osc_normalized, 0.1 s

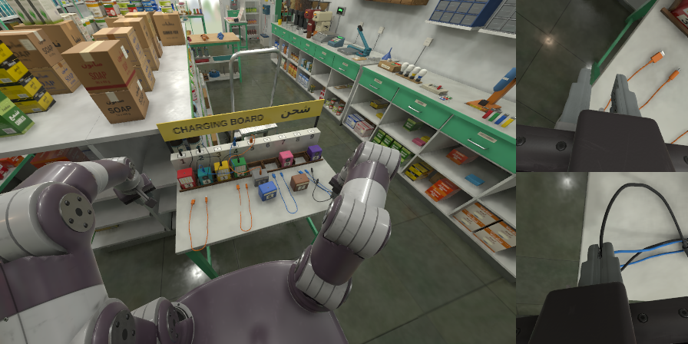R 359 -508 81, 7 -1 -100, 94 34 6, 3. L 474 276 234, 29 15 -95, 45 -89 -1, 25. Base. Camera 17 -24 774, 64 -19 -74, -29 -96 0

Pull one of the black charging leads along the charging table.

[0.092, -0.018, 0.182, 0.011, -0.116, -0.115, 1.00, 0.000, 0.000, 0.000, 0.000, 0.000, 0.000, 0.46, 0.000, 0.000, 0.000]
